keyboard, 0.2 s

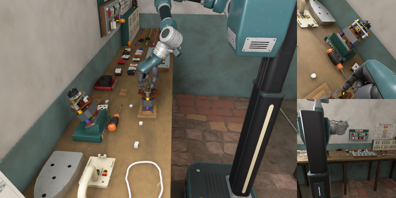R -3 439 843, 0 100 0, -95 0 -32, 10, tips 14 29 124, 15 64 125, 6 44 73, -10 40 65, -21 39 58. Base. Camera 1375, 0 51 86, 100 0 0

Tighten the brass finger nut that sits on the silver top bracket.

> d1 q23 x1
